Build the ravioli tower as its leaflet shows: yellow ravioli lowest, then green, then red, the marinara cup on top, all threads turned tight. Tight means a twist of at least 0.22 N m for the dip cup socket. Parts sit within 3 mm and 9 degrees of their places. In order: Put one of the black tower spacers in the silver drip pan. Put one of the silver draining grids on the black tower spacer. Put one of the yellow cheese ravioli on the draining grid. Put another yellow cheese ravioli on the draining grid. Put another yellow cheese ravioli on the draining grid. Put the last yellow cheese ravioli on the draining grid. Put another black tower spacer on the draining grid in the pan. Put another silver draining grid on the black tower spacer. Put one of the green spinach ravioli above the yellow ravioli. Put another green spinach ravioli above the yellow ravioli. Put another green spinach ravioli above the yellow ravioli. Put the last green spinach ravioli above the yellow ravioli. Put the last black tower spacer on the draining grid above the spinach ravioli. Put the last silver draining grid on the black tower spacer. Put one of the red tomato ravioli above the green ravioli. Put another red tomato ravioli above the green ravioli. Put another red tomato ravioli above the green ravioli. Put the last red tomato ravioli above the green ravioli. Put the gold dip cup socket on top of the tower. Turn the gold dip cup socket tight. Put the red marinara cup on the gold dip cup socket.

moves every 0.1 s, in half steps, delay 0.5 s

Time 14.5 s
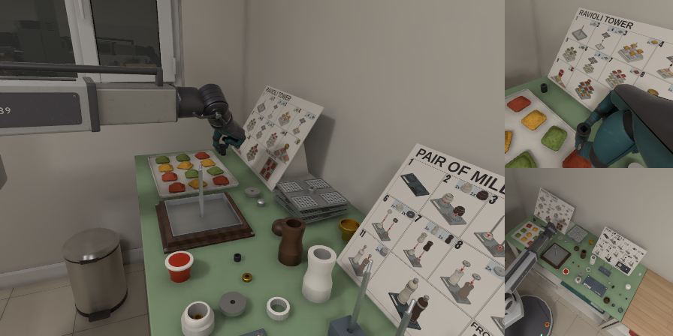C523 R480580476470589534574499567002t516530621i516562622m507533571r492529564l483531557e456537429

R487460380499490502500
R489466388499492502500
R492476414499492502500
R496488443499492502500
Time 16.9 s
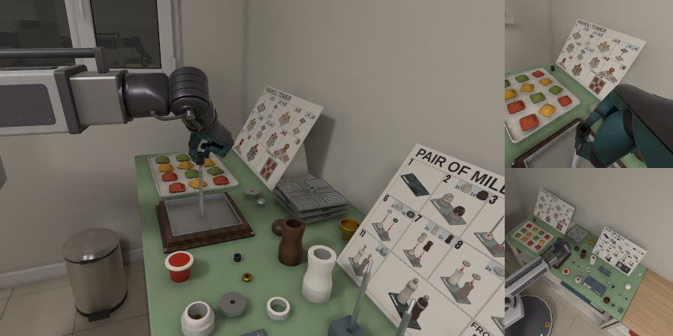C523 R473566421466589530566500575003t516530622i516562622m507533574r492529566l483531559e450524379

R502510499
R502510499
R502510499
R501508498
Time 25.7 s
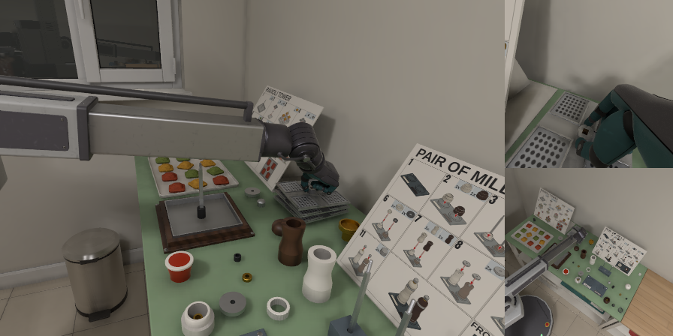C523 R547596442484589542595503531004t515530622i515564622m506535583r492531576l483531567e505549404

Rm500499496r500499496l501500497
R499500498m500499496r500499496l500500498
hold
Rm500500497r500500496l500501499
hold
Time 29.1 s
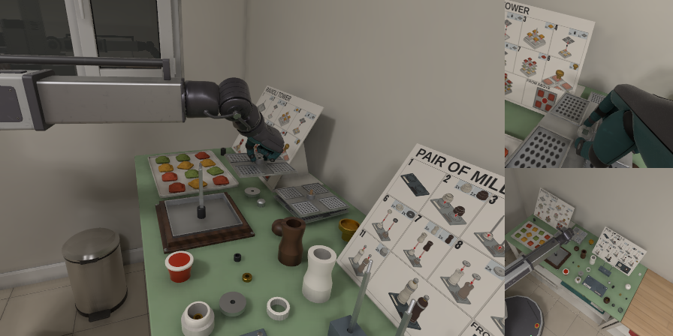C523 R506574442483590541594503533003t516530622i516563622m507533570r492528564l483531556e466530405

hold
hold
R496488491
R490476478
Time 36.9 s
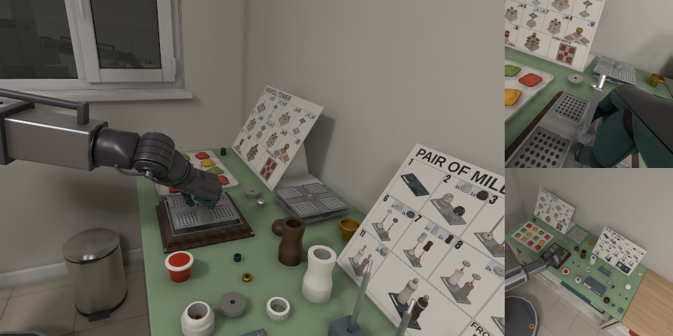C523 R472597421484590541593501536016t515522622i515573623m507533575r492528568l483530561e431549387

Rm500501502r500501502l500501502
Rm500501502l500500502
hold
hold
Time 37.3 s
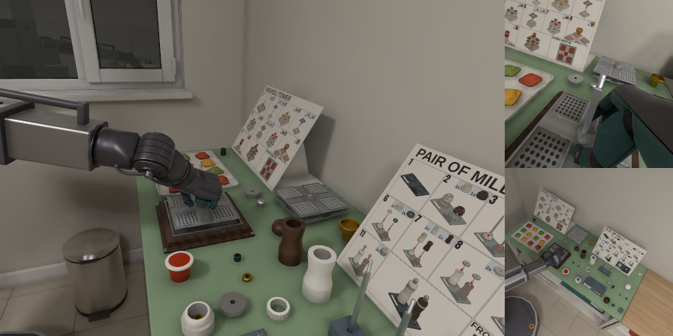C523 R472597421484590541593501536018t515521622i515574623m507534584r492530576l482531567e431549387

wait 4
R502492499
R502484499
R501482498
R501482498
hold
hold
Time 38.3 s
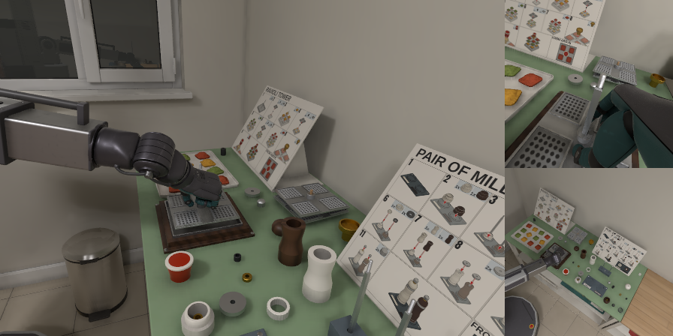C523 R472597421484590541593501536019t515521622i515574623m507536587r492531578l482532570e431549387

hold
Rt500499500i500501500
Rt500493501i500509499
Rt500482502i500519498
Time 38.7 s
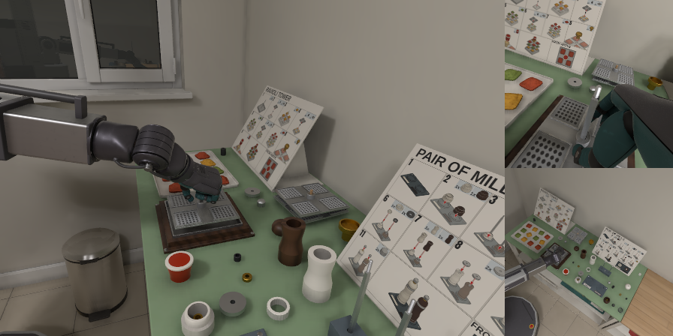C523 R472593420484590540593501536019t515521622i515574623m507536587r492531578l482532570e431546387

Rt500474501i500525496
Rt500476499i500521496
hold
hold
hold
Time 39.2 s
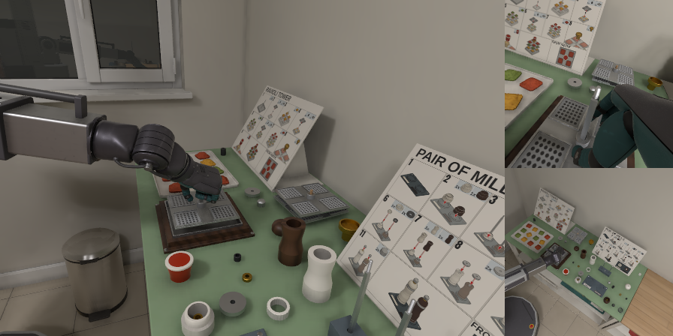C523 R472593420484590541593501536025t515517623i515579623m507536587r492531578l482532570e431546386

hold
R504488493t500504500i500497501
R506472485498500499500t500507500i500494502
R508446479496500499500t500510500i500491503
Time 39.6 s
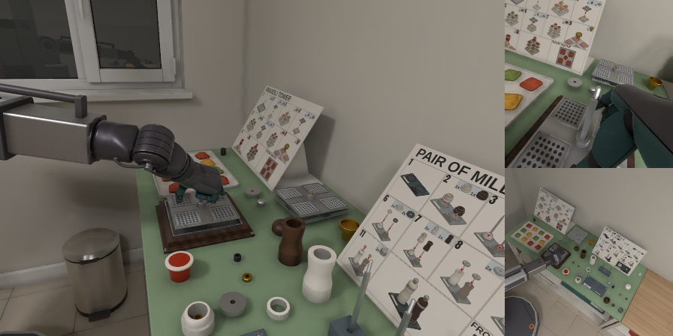C523 R472593420484590541593501536063t515491623i515603619m507536587r492531578l482532570e431546386

R505424483494498498500t500511500i500490503
R499418504492496498500t500510497i500490498
R490424535490496497500t500511490i500489491
R481444572486494498500t500510487i500489485
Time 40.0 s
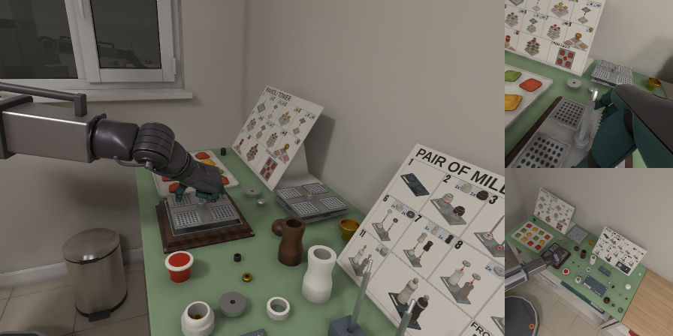C523 R472591420484590540593501536062t515492622i515602619m507536587r492531578l482532570e432545386

R477468600486494498500t501509488
R480490617487494496500
R483508622487494496500t500502499i500499500
R488524621487492496500t500504499i501495499m500500498r500500498l501500499
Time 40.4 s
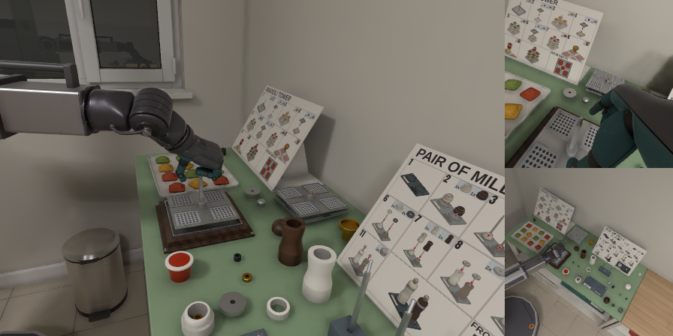C523 R473576419485592535593501537042t515505621i515589621m507536587r492531578l482532570e432532386

R491534618487494496500t500501499i500499500m499500500r500500499l500501500
R493542617487494496500t500504498i500496498m500500498r500500498l501500499
R494548615488494497500t501506498i501495498m500498496r500499496l501499497
R496552615488494497500t500499500i500502498m500500501r499500500l500500501
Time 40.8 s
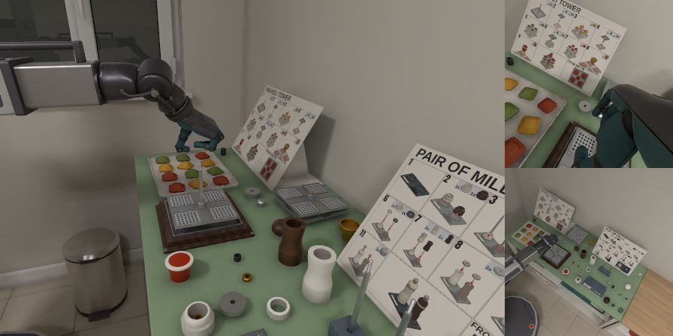C523 R468570441486596524591503541027t516516608i516580607m507536587r492531578l482532570e428523406

R497550612488496497500r500500501
R497552612488496497500
R495552609489494495500i500501500m500501501
R492552606489494495500
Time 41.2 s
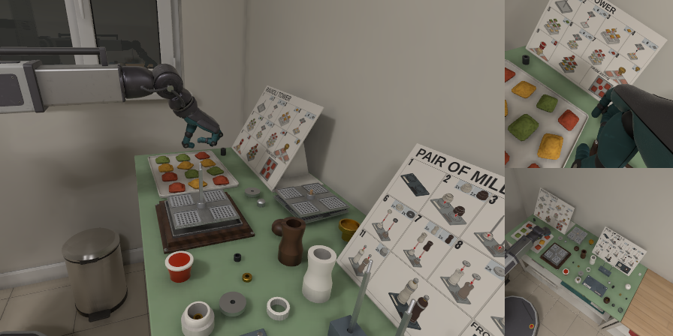C523 R466578467487598513589506545023t516518607i516577607m506536586r492531577l482532569e427527432

R492546600488496497500
R493538581490496497500
R494528557492496498500
R497520526494498498500
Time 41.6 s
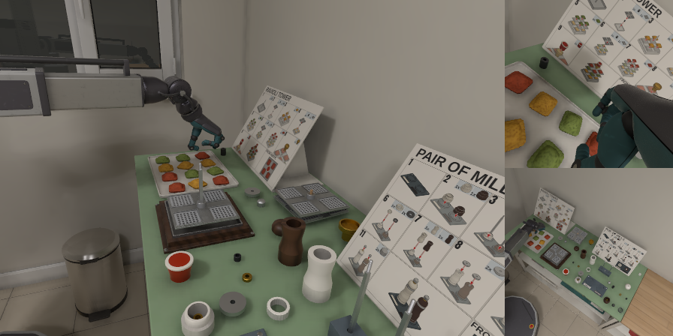C523 R465590492489599503588508548025t516517607i516579605m506536587r492531578l482532570e427535457

R498518506
R501510498
hold
hold
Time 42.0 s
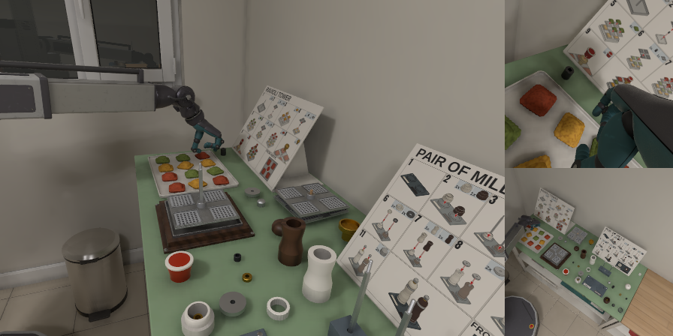C523 R464599511492599494586511550025t516517607i516579605m506536587r492531578l482532570e427543480

hold
hold
hold
hold
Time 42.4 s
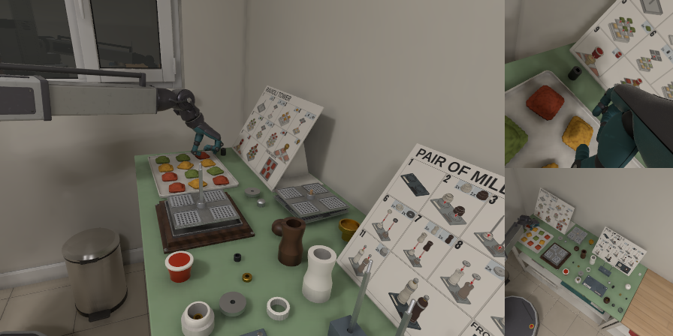C523 R463603514492599492586511550025t516517607i516579605m506536587r492531578l482532570e426547485

hold
R503508497500498500500
R501518496
R501528496
R501534498
R501532498
R501522498
R501510498
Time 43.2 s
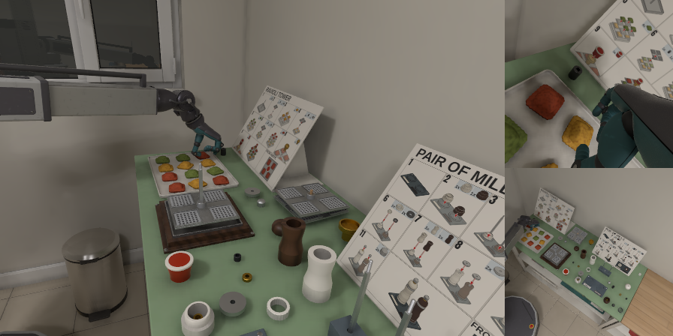C523 R463604513492599491585511551025t516517607i516579605m506536587r492531578l482532570e427547484

hold
hold
R501502498500500500500t501503498i500497500
Rt501504498i500495500
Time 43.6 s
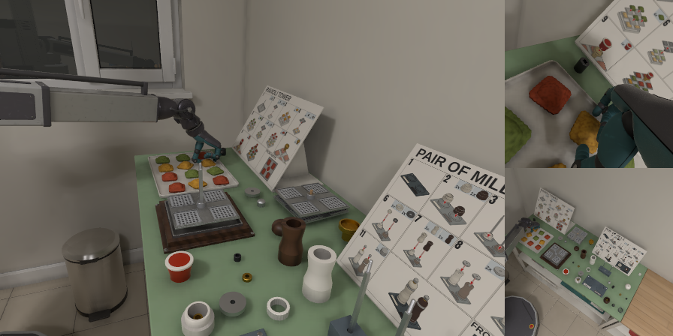C523 R463611513492599491585511551025t516517607i516579605m506536587r492531578l482532570e427553484

Rt501504498
Rt500501500i500498500
Rt500505499i501494498m500499497r500499497l501500498
Rt500509498i502490497m500498496r500499496l502499496
Rt500511498i502489497m500498496r500499496
Rt500512497m500498496r500499496l502499496
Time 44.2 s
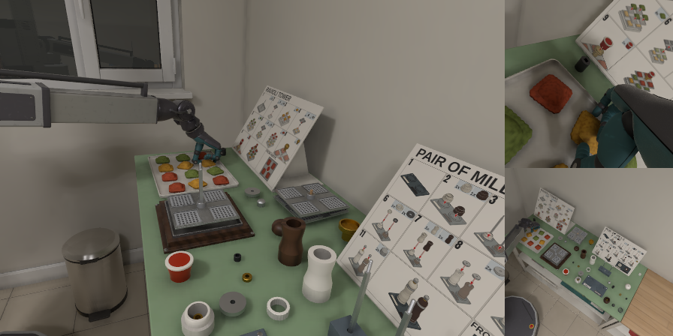C523 R463611513493599492585510551023t517519606i516578605m506536587r492531578l482532570e426554484

Rm500498496r500499496l501499496
Rm500499496r500499496
Rt501511496m501499496r500499496l501500496
R502494499m501499496r500499496
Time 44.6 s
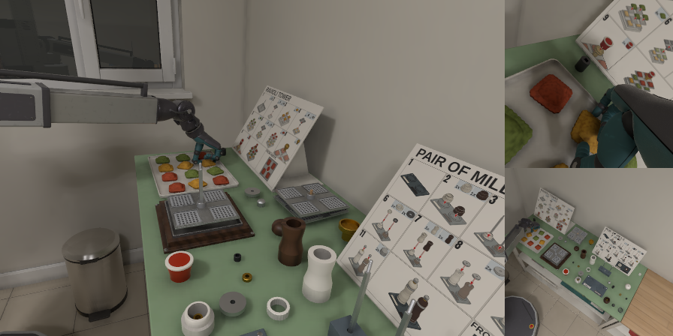C523 R463611513493599492585511551021t517520606i517577604m506535585r492531576l482532568e426554484

R502482499m500499496r500499496l501500497
R504472495i501490498m500499496r500499496l500500497
R503468488i501490497m500499496r500499496
R512466472501502498500
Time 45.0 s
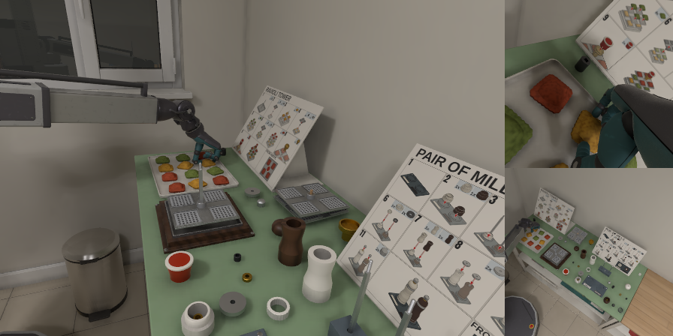C523 R463611513493599492585511551019t516520606i517576604m506533580r492529572l483530563e426554484

R523464450501504498500m500500497r500500497l500501499
R534458427
R544452405500504500500
R550456394500504500500
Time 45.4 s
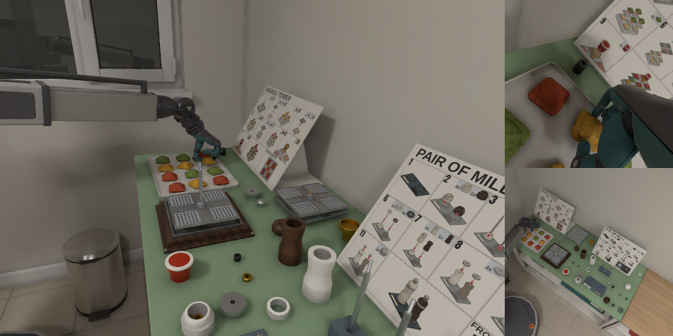C523 R463608513493599492585511551017t517521606i517576605m507532575r492528568l484530559e427551484

R551460390501504498500m500501499r499501498
R551466388501504498500
R551472388501506498500
R550478387501506498500
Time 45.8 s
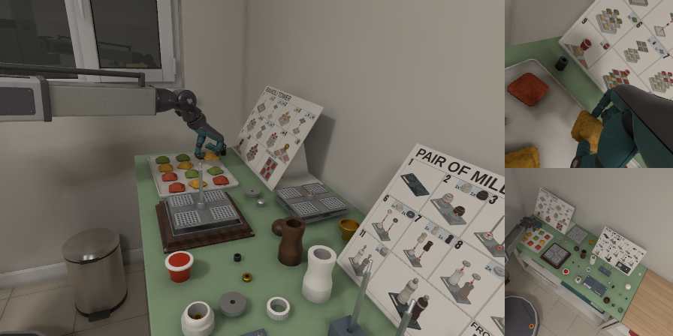C523 R468600503493599492586510549017t517521606i517576605m507532571r492528565l483531557e429544475

R548484385500504500500
R545492382500506500500
R539498380501506498500
R532504376499506496500
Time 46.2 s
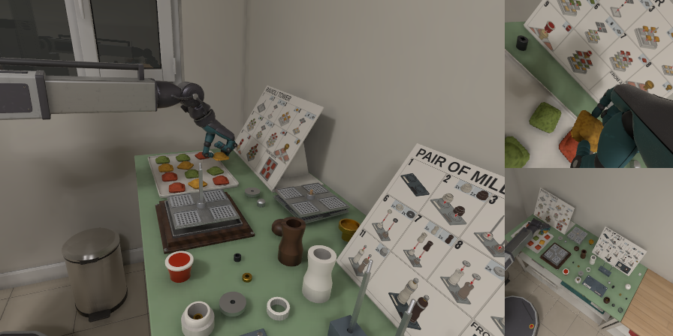C523 R478591479494600493588509547017t517521606i517576605m507532570r492528564l483531556e437537455

R519510376499508498500
R502514380501508498500
R479514392501508496500
R468512416501508496500
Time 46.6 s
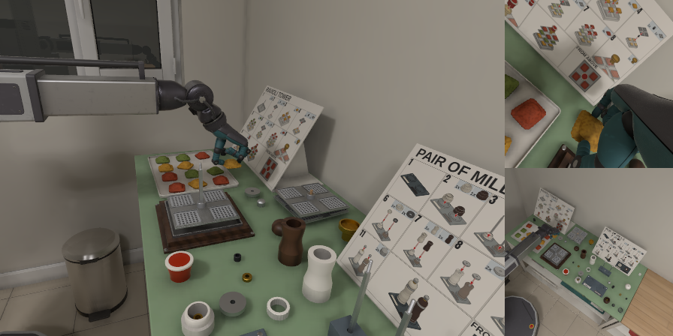C523 R489588454494600494590508543018t517521606i517576605m507533570r492529564l483531556e445534434

R466510444501506498500
R477512472498504499500
R489516488
R499514498
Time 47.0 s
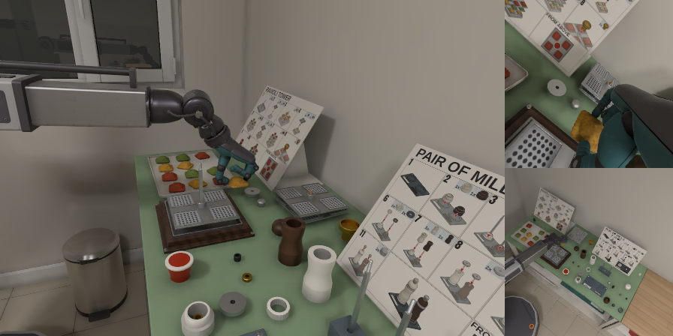C523 R493590428496600495592506539018t517521606i517576605m507533570r492529564l483531556e446536411

hold
hold
hold
hold
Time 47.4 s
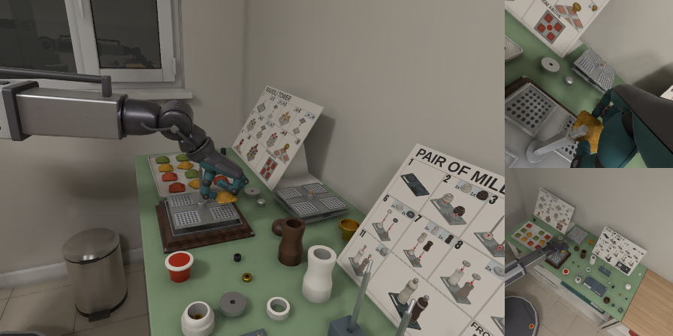C523 R486592415498600496594503534018t517521606i517576605m507533570r492529564l483531556e438539401

hold
R500502500
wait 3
R501506498502500501500
R499514498
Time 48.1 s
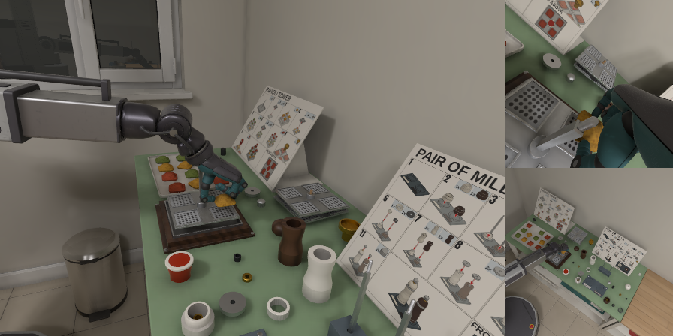C523 R486594415498600495594504534018t517521606i517576605m507533570r492529564l483531556e438540401

R499520498502498501500
R498524499
R500522500
R501516498t501507498i501492497r500500499
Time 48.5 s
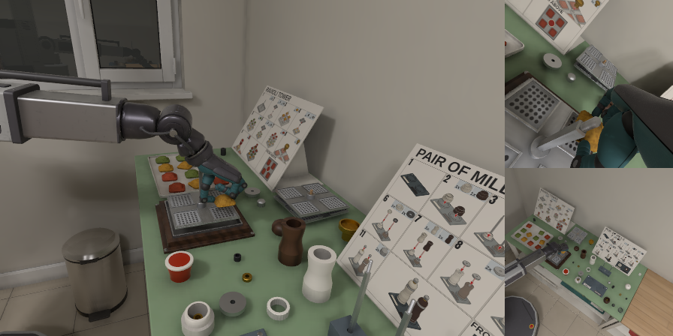C523 R486594415498600495594504534018t517521606i517576605m507533570r492529564l483531556e438541401

R501508498t500502499i500497499
R501504498t500499500i500501500r499500500
Rr499500500
Rt500499501i500502500r500500499
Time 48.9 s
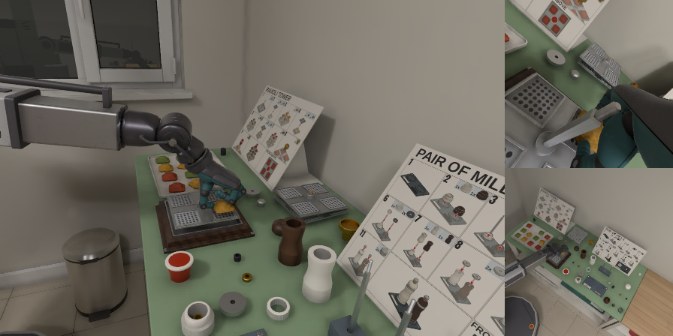C523 R485599415497600496594504535018t517521606i517576605m507533570r492529564l483531556e438544400

Ri500502500r500500499
Rt499497501i499503501
Rt499497501i499502500m500500505r500500503l500500502
Ri500501500m500501510r500499505l500499506
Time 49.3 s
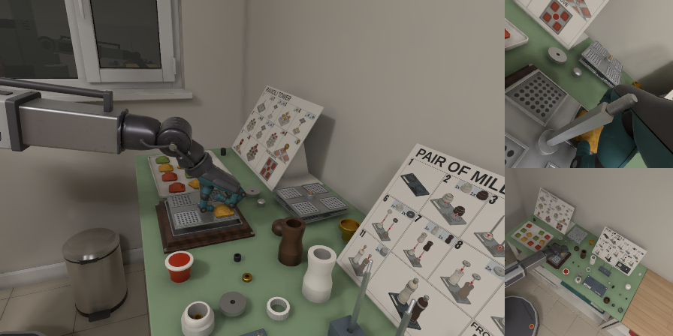C523 R485601415497600496594504535018t517521606i517576605m507533570r492528564l483531556e438546400

Rm500502511r500502509l500500510
Rt500499500m499503510r500501506l500500505
Rm499503507r500501504l500502507
Rm500502505r500501503l500501506
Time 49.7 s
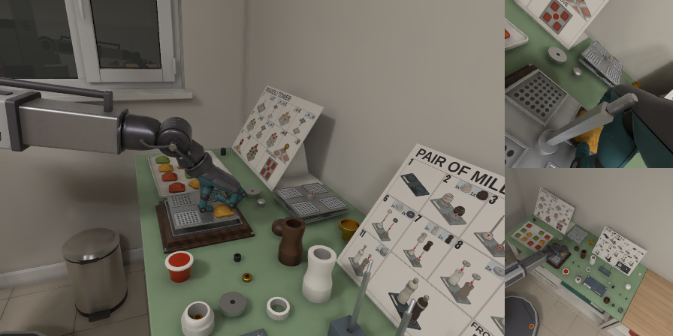C523 R485601415497600496594504535022t516519607i516579605m507533570r492528564l483531557e438546400

Rm500501503l500501506
Rr499501502
R501498498r499501502l500501502
R501486498
